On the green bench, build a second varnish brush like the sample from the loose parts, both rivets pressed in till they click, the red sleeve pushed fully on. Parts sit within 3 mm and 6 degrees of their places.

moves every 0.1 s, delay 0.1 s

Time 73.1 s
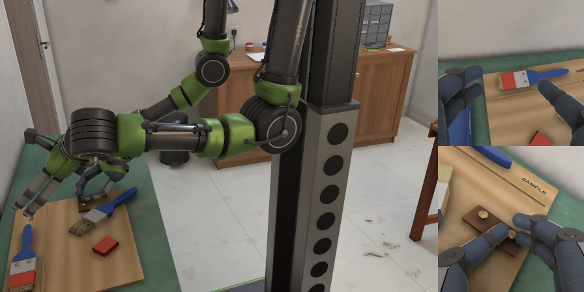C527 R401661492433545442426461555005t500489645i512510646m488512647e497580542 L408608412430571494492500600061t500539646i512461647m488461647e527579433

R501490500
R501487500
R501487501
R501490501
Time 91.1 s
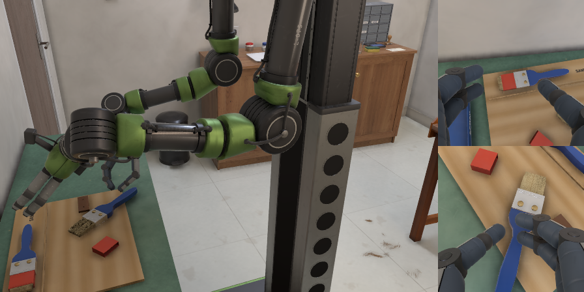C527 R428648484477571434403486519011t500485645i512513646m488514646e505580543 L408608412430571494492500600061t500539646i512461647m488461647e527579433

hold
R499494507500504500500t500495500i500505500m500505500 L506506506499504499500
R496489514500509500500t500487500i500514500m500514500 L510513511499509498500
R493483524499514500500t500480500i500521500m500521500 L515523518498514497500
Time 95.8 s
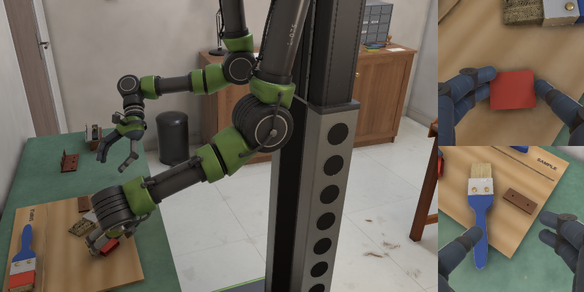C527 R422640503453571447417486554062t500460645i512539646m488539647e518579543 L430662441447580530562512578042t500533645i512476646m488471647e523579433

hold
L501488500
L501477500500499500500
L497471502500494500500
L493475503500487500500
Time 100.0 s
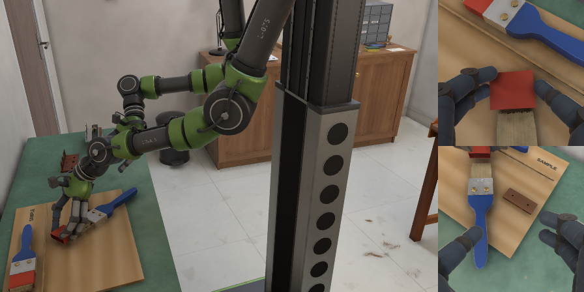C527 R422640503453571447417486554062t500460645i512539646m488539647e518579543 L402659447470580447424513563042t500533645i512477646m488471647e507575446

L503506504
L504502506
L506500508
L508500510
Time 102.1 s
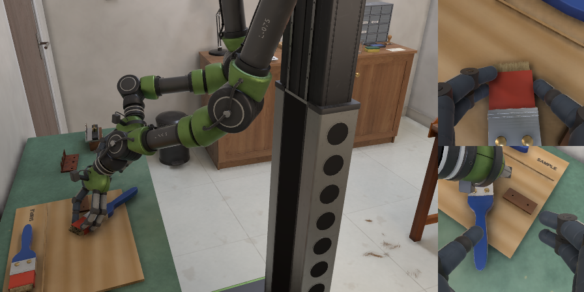C527 R422640503453571447417486554062t500460645i512539646m488539647e518579543 L410661461470580447423513563043t500533645i512476646m488469647e511575450

Lt500506500i500495500m500496500
Lt500510500i500488500m500493499
Lt500511500
L501500500t500511501
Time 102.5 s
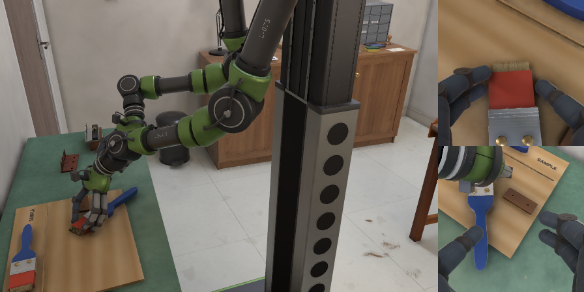C527 R422640503453571447417486554062t500460645i512539646m488539647e518579543 L410661461470580447423513563055t500537645i512468646m488464647e511575450

Lt500509501i500496500
Lt500509500
Lt500508500
L500498500500500499500
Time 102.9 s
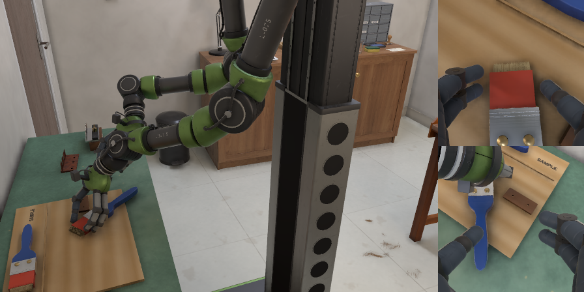C527 R422640503453571447417486554062t500460645i512539646m488539647e518579543 L410661461470580447423513563063t500542645i512462646m488461646e511576449

L500488500
L500475500
L500459500t500497500
L501450500t500492500
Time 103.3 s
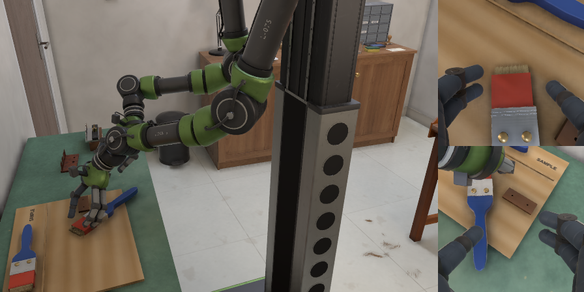C527 R422640503453571447417486554062t500460645i512539646m488539647e518579543 L410656461471580447424513563070t500548645i512462646m488461646e513576449

L502452500t500492500
L502461500
L501476499
hold
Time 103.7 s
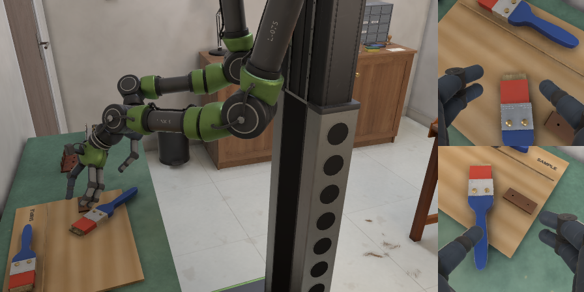C527 R422640503453571447417486554062t500460645i512539646m488539647e518579543 L410641461471580448424513563062t500540645i512462646m488461646e518578447

hold
hold
hold
hold
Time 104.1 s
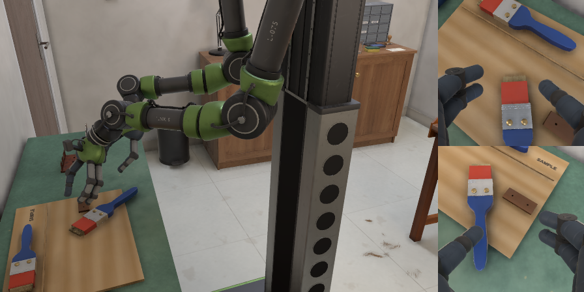C527 R422640503453571447417486554062t500460645i512539646m488539647e518579543 L410640461471580447424514563062t500540645i512462646m488461646e518578446

hold
hold
hold
hold
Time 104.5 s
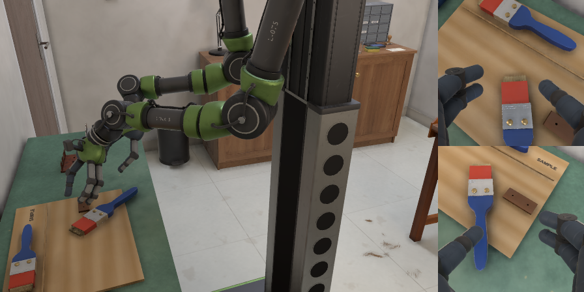C527 R422640503453571447417486554062t500460645i512539646m488539647e518579543 L410640461471580447424514563062t500540645i512462646m488461646e518578446

hold
hold
hold
hold
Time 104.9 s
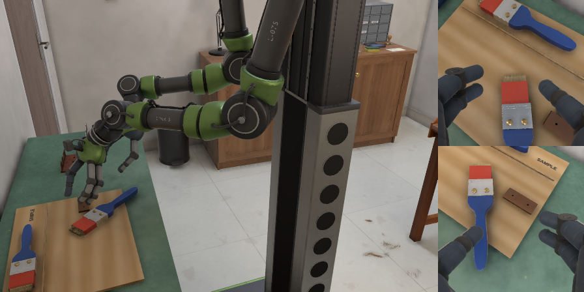C527 R422640503453571447417486554062t500460645i512539646m488539647e518579543 L410640461471580447424514563062t500540645i512462646m488461646e518578446

done
